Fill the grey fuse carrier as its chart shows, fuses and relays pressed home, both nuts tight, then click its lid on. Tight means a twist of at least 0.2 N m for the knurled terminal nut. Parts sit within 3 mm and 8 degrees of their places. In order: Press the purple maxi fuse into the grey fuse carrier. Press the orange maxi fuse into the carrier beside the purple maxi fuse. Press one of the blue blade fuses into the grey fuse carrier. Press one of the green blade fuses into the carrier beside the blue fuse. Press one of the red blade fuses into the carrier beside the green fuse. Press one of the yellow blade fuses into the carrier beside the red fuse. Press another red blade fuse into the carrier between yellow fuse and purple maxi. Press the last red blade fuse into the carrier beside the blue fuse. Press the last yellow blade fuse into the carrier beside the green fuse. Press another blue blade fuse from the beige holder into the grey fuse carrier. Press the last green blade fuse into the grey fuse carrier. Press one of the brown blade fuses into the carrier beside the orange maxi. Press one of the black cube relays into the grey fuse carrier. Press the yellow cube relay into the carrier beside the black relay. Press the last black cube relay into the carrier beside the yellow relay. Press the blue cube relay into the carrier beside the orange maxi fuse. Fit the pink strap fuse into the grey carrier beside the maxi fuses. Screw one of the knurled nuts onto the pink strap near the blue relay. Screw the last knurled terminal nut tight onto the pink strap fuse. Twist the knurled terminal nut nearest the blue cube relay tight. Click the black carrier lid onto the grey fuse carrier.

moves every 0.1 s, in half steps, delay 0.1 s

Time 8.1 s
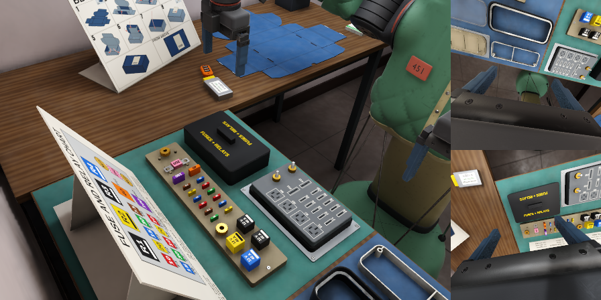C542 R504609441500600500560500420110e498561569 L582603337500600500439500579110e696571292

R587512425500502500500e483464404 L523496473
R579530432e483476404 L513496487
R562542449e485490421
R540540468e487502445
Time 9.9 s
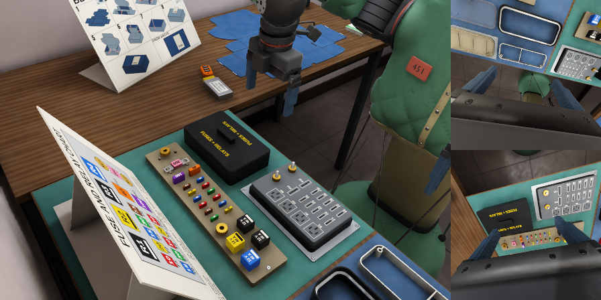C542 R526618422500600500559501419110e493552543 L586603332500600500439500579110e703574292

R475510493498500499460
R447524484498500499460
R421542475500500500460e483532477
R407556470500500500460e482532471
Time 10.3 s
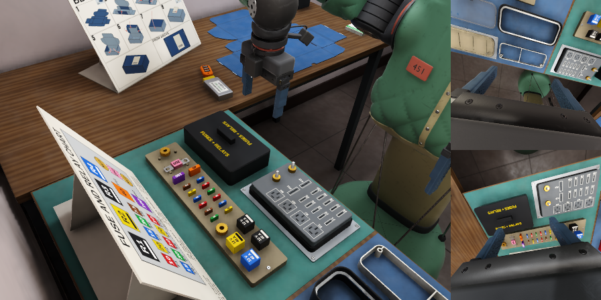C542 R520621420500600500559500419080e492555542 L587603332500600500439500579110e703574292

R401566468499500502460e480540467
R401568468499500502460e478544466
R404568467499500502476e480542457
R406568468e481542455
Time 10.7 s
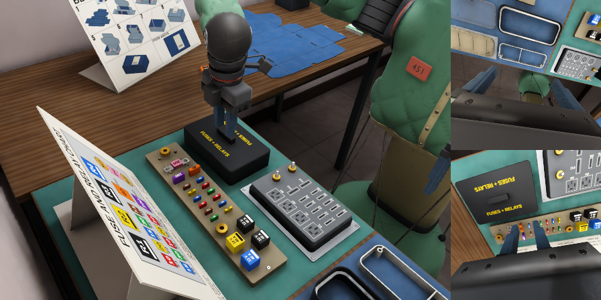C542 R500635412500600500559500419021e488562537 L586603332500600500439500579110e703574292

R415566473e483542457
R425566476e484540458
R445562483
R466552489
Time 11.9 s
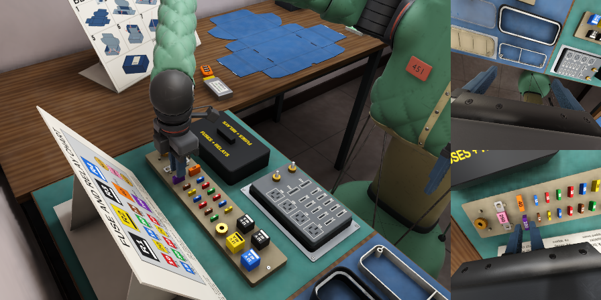C542 R476657404500600500559500419016e484573528 L586603332500600500439500579110e703574292

R502496501
hold
hold
R502498501
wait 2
R500502503
R500510503
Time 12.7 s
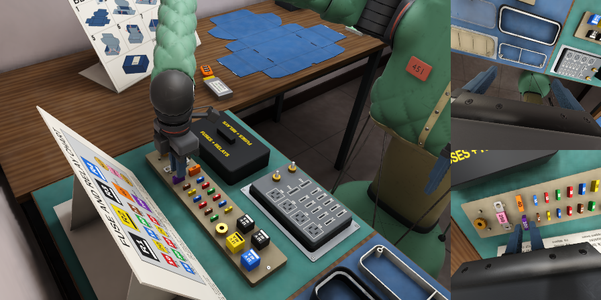C542 R476657404500600500559500419016e484573527 L586603332500600500439500579110e703574292

R500522503
R500526503
R500522503
R500512503
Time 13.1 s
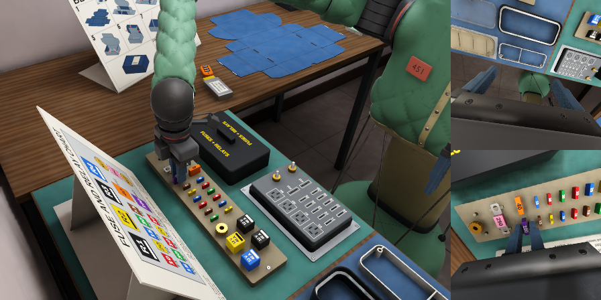C542 R476662404500600500559500419016e483576527 L586603332500600500439500579110e703574292

R502504501
hold
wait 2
R500496503500500500484
hold
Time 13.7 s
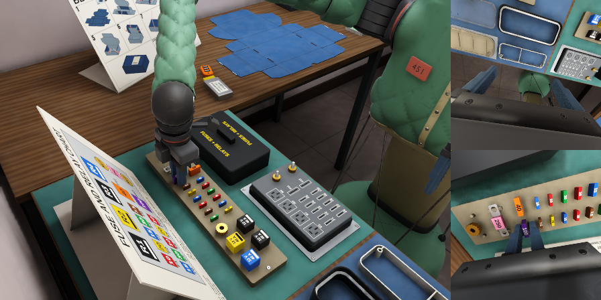C542 R476664404500600500559500419016e483577527 L586603332500600500439500579110e703574292

hold
hold
hold
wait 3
R500484503
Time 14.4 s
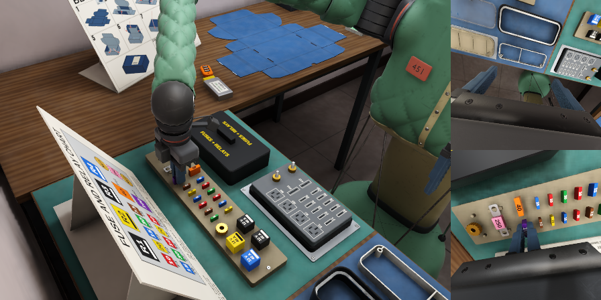C542 R476664404500600500559500419007e483577527 L586603332500600500439500579110e703574292

R500458503e503484492
R517438501e506472492
R550430498
R584442496
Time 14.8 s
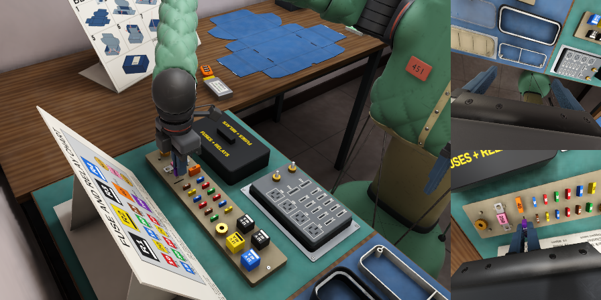C542 R479655404500600500558500419007e484572528 L586603332500600500439500579110e703574292

R605466494
R618484494e505480471
R620494494e505480464
R619498495e503486460
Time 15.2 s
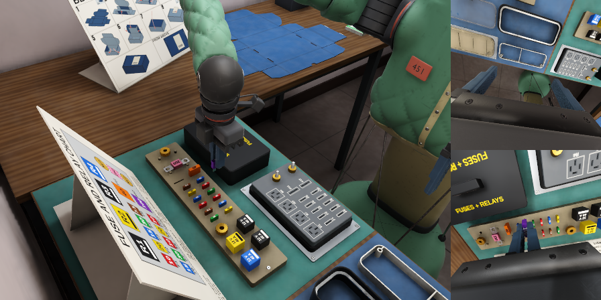C542 R502648402499600500559500419007e486566526 L586603332500600500439500579110e703574292

R623498493e503488450
R618498494e504488448
R620498494e506488439
R614502496e507490438
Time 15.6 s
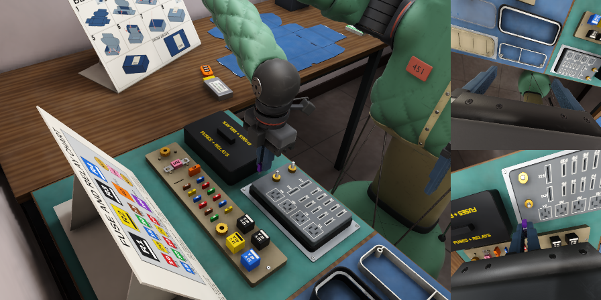C542 R528648401500600500559500419007e487562517 L586603332500600500439500579110e703574292

R601512496e507496435
R577522498
R556528500
R530524500
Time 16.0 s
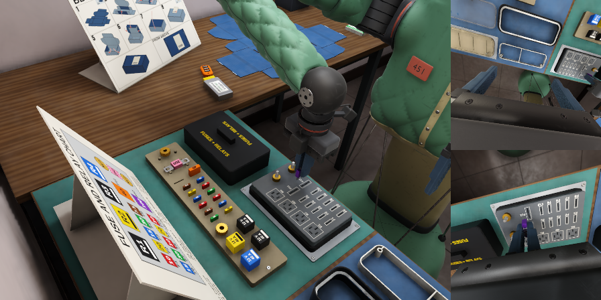C542 R548652399500600500559500419007e489559505 L586603332500600500439500579110e703573292

R512514501
R503506502
hold
hold
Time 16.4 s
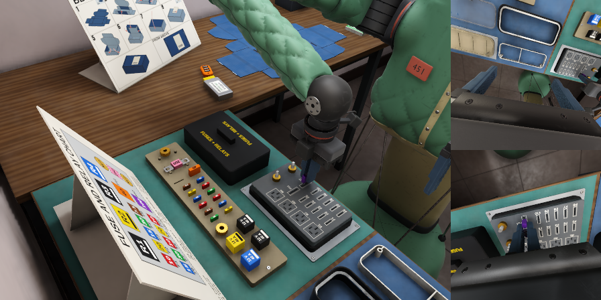C542 R550655399500600500559500419007e488561502 L586603332500600500439500579110e703573292

hold
R499500504
R499504504
R499512504
R500522503
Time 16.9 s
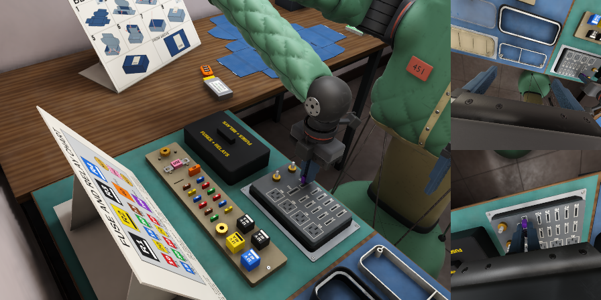C542 R550656399500600500559500419007e488561502 L586603332500600500439500579110e703573292

R500530503e497518485
R500534503 L500498503
R500530503
R500532503
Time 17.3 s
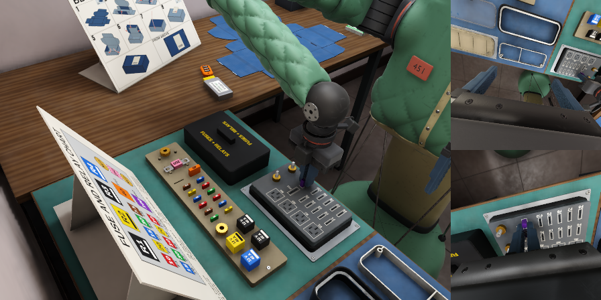C542 R550659399500600500559500419007e488562501 L587603332500600500439500579110e703573292

R500524503
R500514503
R500506503
R500500503
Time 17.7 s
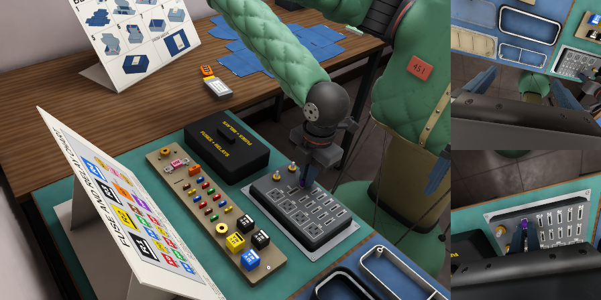C542 R550659399500600500559500419007e488563501 L586603332500600500439500579110e703574292

hold
hold
hold
hold
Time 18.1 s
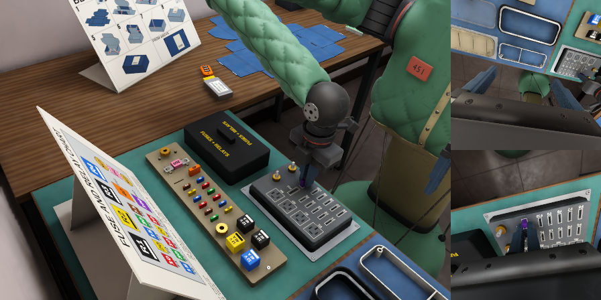C542 R550659399500600500559500419007e488563501 L586603332500600500439500579110e703574292

R500498503
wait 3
R500498503500500500510
R500498503500500500509
hold
hold
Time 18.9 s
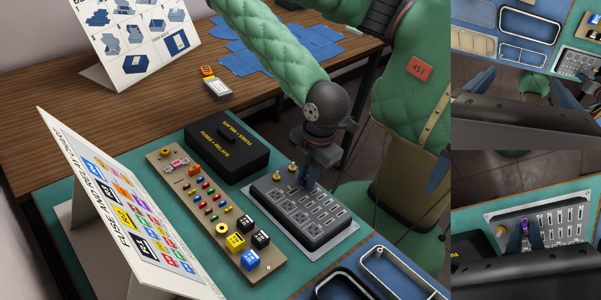C542 R550659400500600500559500419016e488563501 L586603332500600500439500579110e703574292

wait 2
R500496503
R500480503
R499460502
R472454507
R439464514
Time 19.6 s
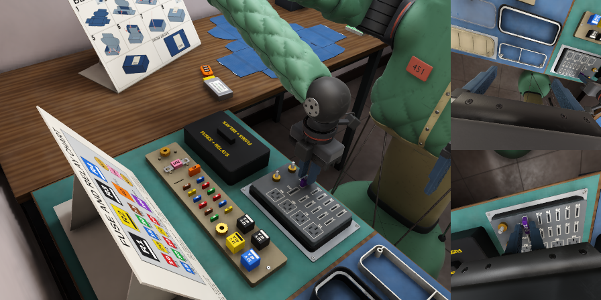C542 R550655399500600500559500419016e488561502 L586603332500600500439500579110e703574292

R404478520e492512560
R383492522e490518566
R373498524e490526563
R371498525e491530558
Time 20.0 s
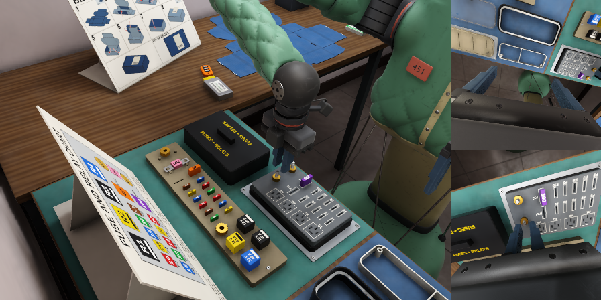C542 R531650403501600500559500419016e487562516 L586603332500600500439500579110e703574292

R371496525e493528552
R373498524e494526541
R383504522e494526531
R397512520e495524516
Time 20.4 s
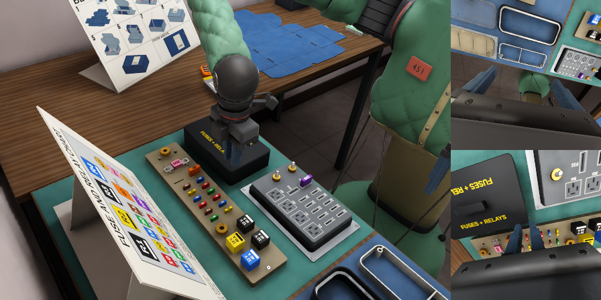C542 R504650407501600500559500419016e486567530 L586603332500600500439500579110e703574292

R422526516e494528505
R452540511
R478548506
R493544502
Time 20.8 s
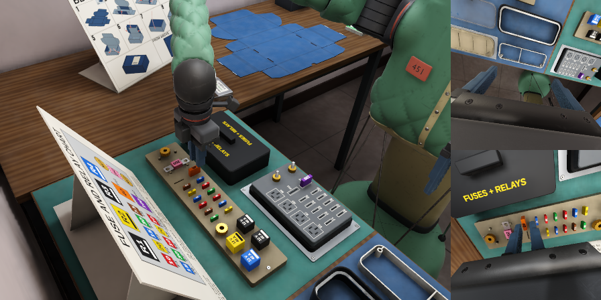C542 R486656411501600500559500419016e485572534 L586603332500600500439500579110e703574292

R502530501
R502514501
hold
hold
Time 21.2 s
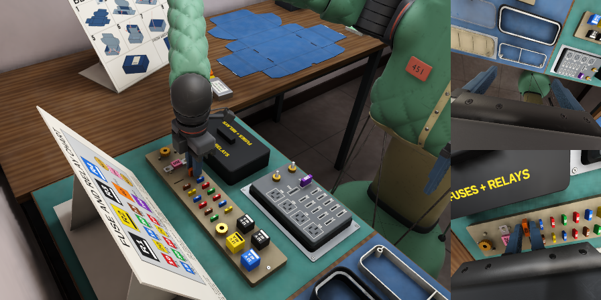C542 R485663411500600500559500419016e484576533 L586603332500600500439500579110e703574292

R502498501
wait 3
R500498503500500500484
hold
hold
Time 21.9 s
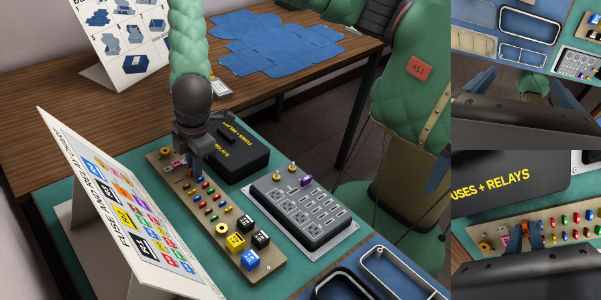C542 R485664411500600500559500419016e484576533 L586603332500600500439500579110e703574292

hold
hold
hold
R502486501
R502464501e502486494
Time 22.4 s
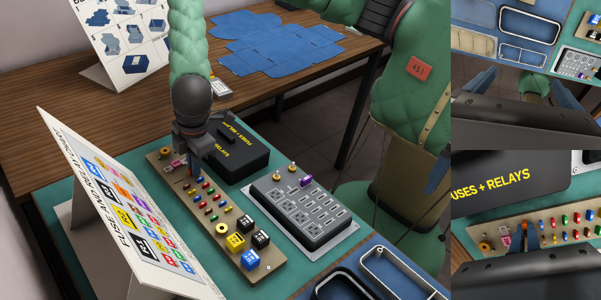C542 R485664411500600500559500419007e484576533 L586603332500600500439500579110e703574292

R511444498e505476494
R540436490e505472484
R572444482e505474471
R596464473e502476454
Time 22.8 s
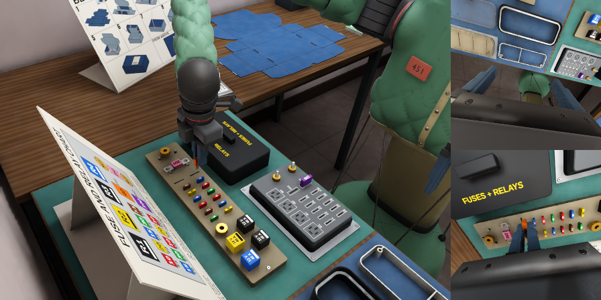C542 R491652409500600500559500419007e485571533 L586603332500600500439500579110e703574292

R609486470e501484443
R615494467e502484431
R614498469e502488431
R611496469e503488430
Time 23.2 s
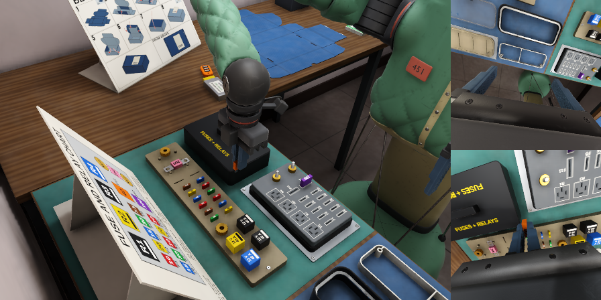C542 R514650402500600500559501419007e486565523 L586603332500600500439500579110e703574292

R607500471e505490424
R598506474e507494425
R581514479e505500434
R557520485
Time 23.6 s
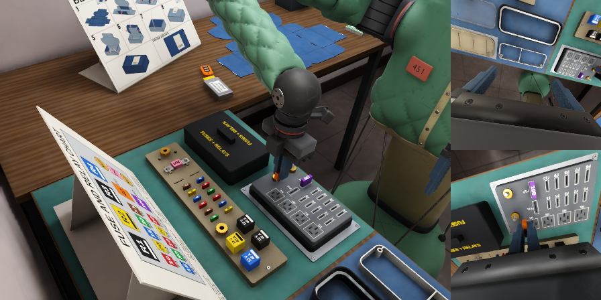C542 R536651396500600500559500419007e488561509 L586603332500600500439500579110e703574292

R532518494
R514514501
R503506502
R500502503
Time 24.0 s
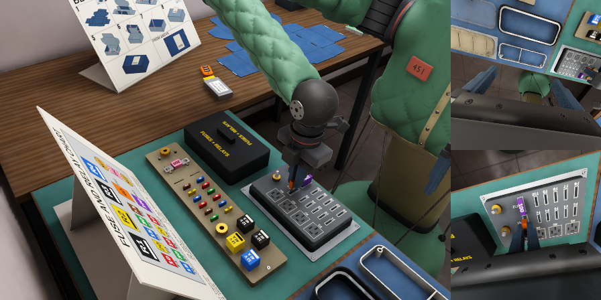C542 R542655394500600500559500419007e488562502 L586603332500600500439500579110e703574292

hold
hold
hold
R499500502
R499504502
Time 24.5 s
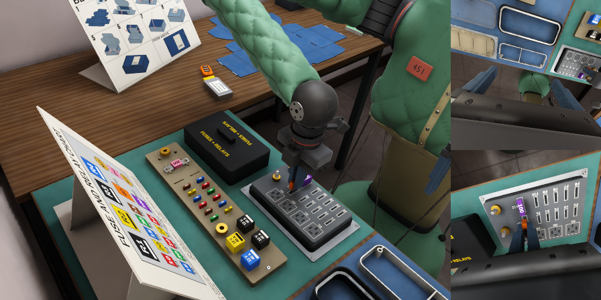C542 R542655394500600500559500419007e488562501 L586603332500600500439500579110e703574292

R500514503
R500522503
R500530503499500502500
R500534503
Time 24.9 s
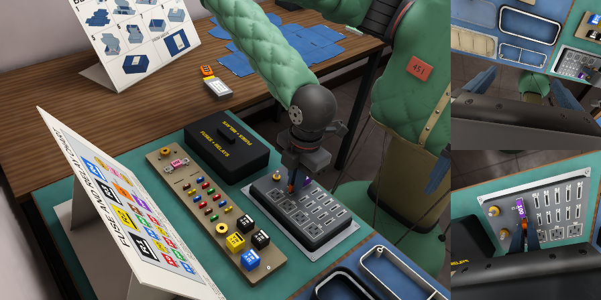C542 R542658394500600500559500419007e487564501 L586603332500600500439500579110e703574292

R500530503
R500530503
R500522503
R500512503e501508488
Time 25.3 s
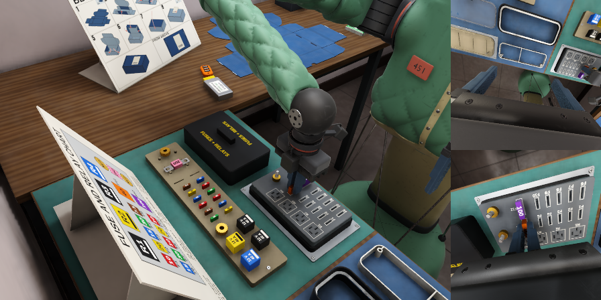C542 R542659394500600500559500419007e487565500 L587603332500600500439500579110e703574292

R500506503e502502491
R500498503
hold
hold
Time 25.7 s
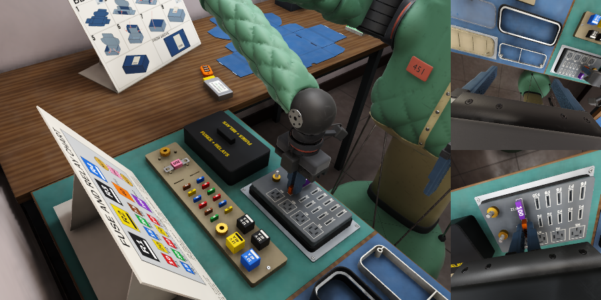C542 R542659394500600500559500419007e488564500 L586603332500600500439500579110e703574292

R500498503500500500518
hold
hold
hold
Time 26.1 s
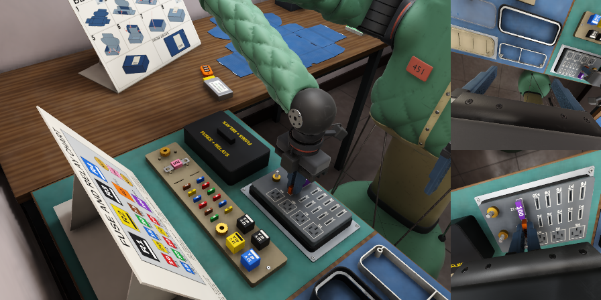C542 R542659394500600500559500419009e487564500 L586603332500600500439500579110e703574292

hold
R502496501
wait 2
R490484500500512500500
R471460498500532500500
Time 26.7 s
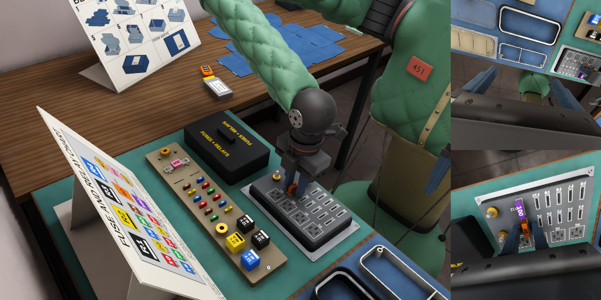C542 R542659394500600500559500419025e488564500 L586603332500600500439500579110e703574292

R452444494500554500500
R438444493499570502500e508472519
R430460489499578502500e509476512
R428478488500580500500e505488504
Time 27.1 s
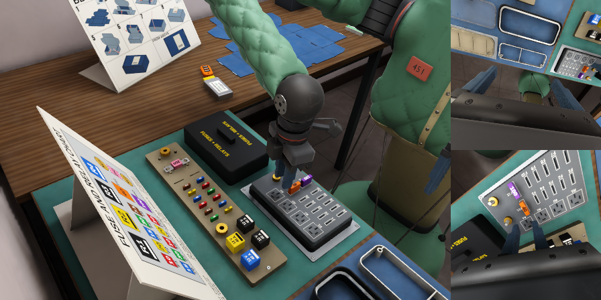C542 R533650392500600500525500403025e489559505 L586603332500600500439500579110e703574292

R428494488500580500500e501498498
R428498488500580500500e499500494
R430508489500578500500e498504489
R432524491499576502500e498508486
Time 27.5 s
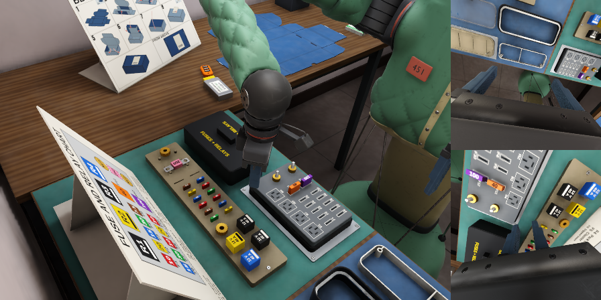C542 R517647389500600500466501406025e490556507 L586603332500600500439500579110e703574292

R442542494499568502500
R452550494499554502500
R468554496500538500500
R486548499500518500500
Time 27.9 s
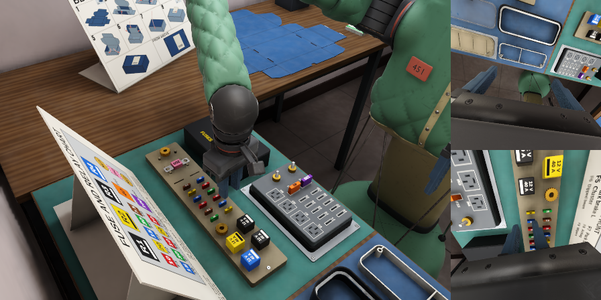C542 R504656387500600500425500434025e489558505 L586603332500600500439500579110e703574292

R494536501499506502500
R499520502499502502500
R500506503
hold
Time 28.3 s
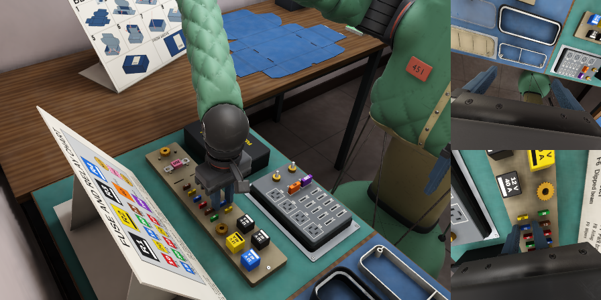C542 R502664386500600500419500441025e488562503 L586603332500600500439500579110e703574292

hold
hold
R502498501500500500484
hold
R500496503
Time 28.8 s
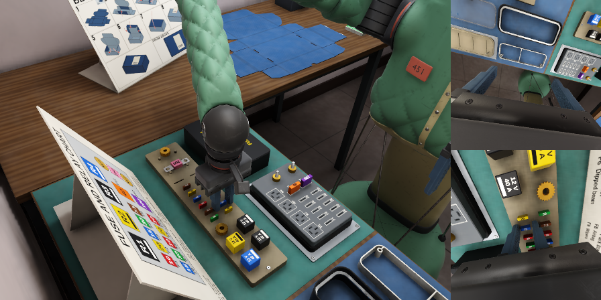C542 R502665386500600500419500441021e488562503 L586603332500600500439500579110e703574292

hold
hold
hold
R500486503
R500466503e505488494
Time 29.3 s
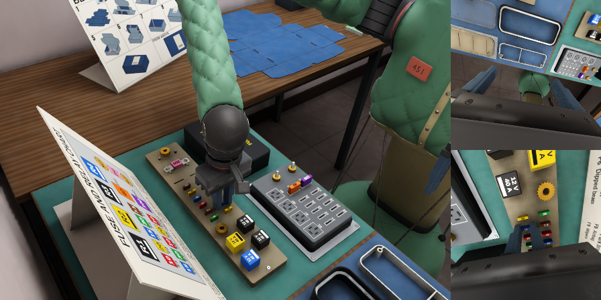C542 R502664386500600500419500441018e488562503 L586603332500600500439500579110e703574292

R518456499
R552464494
R584478491
R611488489
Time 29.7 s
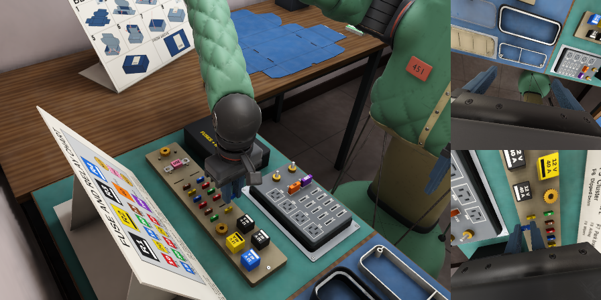C542 R509657385500600500419500441018e489558503 L587603332500600500439500579110e703574292

R622496488e518482441
R628498487e523482430
R628498484e524486425
R624498486e525488424
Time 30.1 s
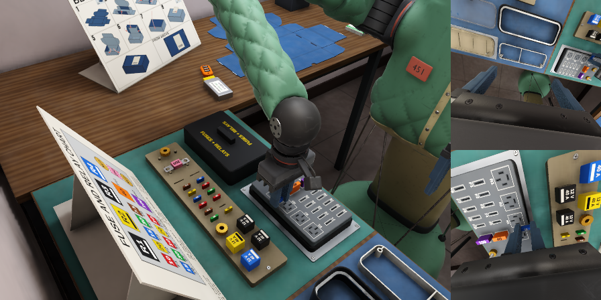C542 R535657382500600500419500441018e494552492 L587603332500600500439500579110e703574292

R618496487
R608496490
R583498493
R556498495
